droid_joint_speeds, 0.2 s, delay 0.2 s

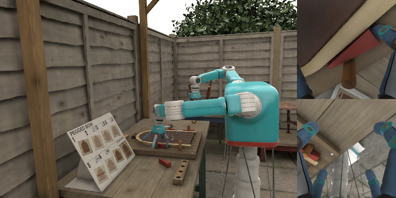R joints 97 102 -94 125 -76 79 38, 348 -408 189, 1 0 -100, -100 -3 -1, 102, tips 0 -58 123, 57 0 123, 0 58 123, -58 0 123. L joints 84 30 -82 80 -97 77 -115, 516 80 56, 9 0 -100, -100 3 -9, 126, tips 0 54 122, 97 0 107, 0 -98 106, -99 0 106. Torso joints 416. Base. Camera 124 1426 557, 31 -94 -15, -95 -31 -4

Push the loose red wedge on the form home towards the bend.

[0.00, 0.00, 0.00, 0.00, 0.00, 0.00, 0.00, 0.19, 0.000, 0.000, 0.000, 0.000, 0.000, 0.000, 0.000, 0.000, 0.000, 0.000, 0.000, 0.000, 0.01, -0.03, 0.01, -0.10, 0.02, 0.00, -0.07, 0.00, 0.000, 0.000, 0.000, 0.000, 0.000, 0.000, 0.000, 0.000, 0.000, 0.000, 0.000, 0.000, 0.000, 0.000, 0.000, 0.00]
